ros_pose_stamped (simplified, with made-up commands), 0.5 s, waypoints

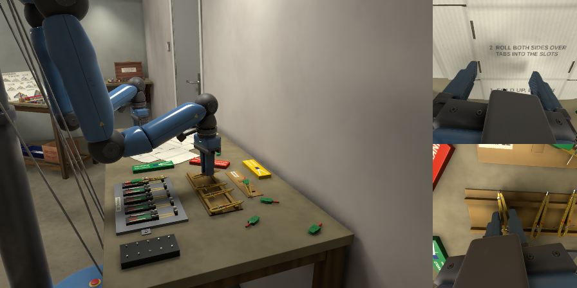R 444 -227 42, 0 0 -100, -1 -100 0, 17. L 400 287 57, 0 0 -100, 0 -100 0, 94. Base. Camera -37 -1020 441, 52 79 -31, 83 -55 -2
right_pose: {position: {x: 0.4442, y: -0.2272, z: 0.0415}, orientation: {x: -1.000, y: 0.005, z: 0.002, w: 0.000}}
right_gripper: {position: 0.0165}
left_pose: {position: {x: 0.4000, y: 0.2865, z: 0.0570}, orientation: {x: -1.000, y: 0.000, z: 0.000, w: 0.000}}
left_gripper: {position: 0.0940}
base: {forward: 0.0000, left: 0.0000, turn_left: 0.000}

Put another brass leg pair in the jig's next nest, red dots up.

right_pose: {position: {x: 0.3125, y: -0.2038, z: 0.0574}, orientation: {x: -0.995, y: 0.097, z: 0.000, w: 0.002}}
right_gripper: {position: 0.0099}
left_pose: {position: {x: 0.3997, y: 0.2865, z: 0.0572}, orientation: {x: -1.000, y: 0.000, z: 0.000, w: 0.000}}
base: {forward: -0.0001, left: -0.0002, turn_left: 0.000}
